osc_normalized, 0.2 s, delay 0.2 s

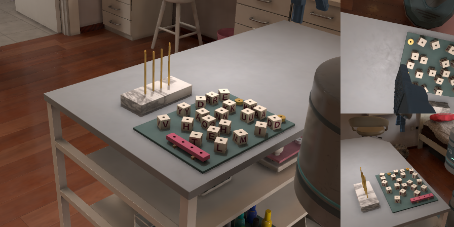R 430 -223 302, 0 0 -100, 0 100 0, 90. Base. Camera -387 827 679, 70 -53 -47, -59 -81 2

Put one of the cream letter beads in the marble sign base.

[0.005, -0.001, -0.117, 0.000, 0.000, 0.000, -1.00, 0.000, 0.000, 0.000]
